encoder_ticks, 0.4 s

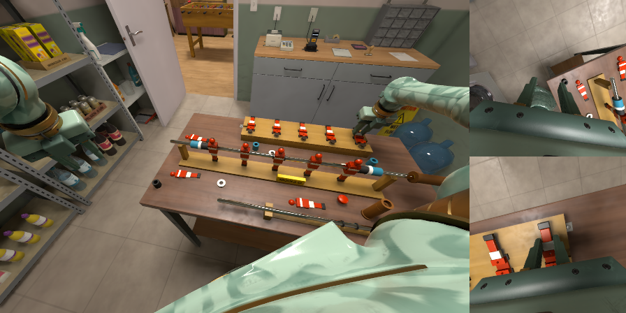R joints 98 80 -118 52 125 -68 22, 391 -733 63, 17 -11 -98, -56 -83 0, 22. L joints 80 41 -60 106 125 -140 -51, 500 218 213, 19 6 -98, 32 -95 0, 42. Torso joints 369. Base. Head -23 50. Camera 126 -30 521, 59 -25 -77, -39 -92 0
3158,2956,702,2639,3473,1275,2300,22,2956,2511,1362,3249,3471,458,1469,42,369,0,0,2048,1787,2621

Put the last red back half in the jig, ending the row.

3144,2950,702,2628,3483,1285,2289,12,2956,2511,1362,3250,3471,458,1469,43,369,0,0,2048,1787,2621
